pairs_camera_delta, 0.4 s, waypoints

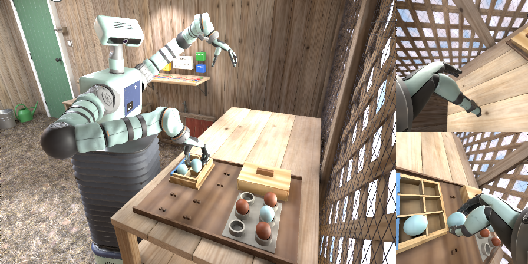R -6 107 809, 2 92 38, 96 -12 24, 33, tips 13 14 105, 18 60 105, 3 60 106. L 119 -311 1043, 3 90 43, -99 -3 13, 81, tips 13 10 103, 18 -89 104, 3 -90 105. Base. Camera 550, -2 -91 -42

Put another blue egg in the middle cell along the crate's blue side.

R: position x=-41 y=-26 z=+73 rotation rx=+1.2 ry=-4.5 rz=-2.3 grip=-15 thumb thumb_x=+0 thumb_y=+8 thumb_z=-1 index index_x=-1 index_y=-4 index_z=-1 middle middle_x=+0 middle_y=-4 middle_z=-1 | L: position x=+0 y=+0 z=+0 | base forward=+0 left=+0 turn_left=+0.0
